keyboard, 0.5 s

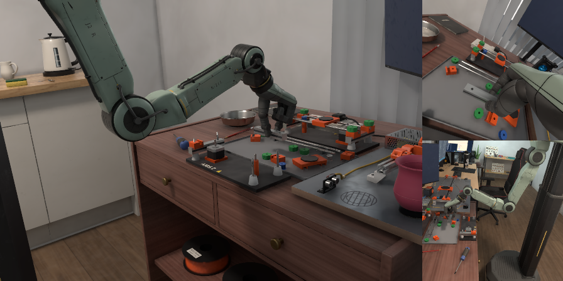R 166 322 1110, -7 99 11, 86 0 51, 5, tips 19 39 149, 22 71 150, 8 54 76, -13 52 68. Base. Camera 412, -2 30 96, 100 6 0

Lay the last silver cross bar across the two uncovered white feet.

> a22 r11 s71 e33 x5 thumb 1 0 0 middle 0 1 -1
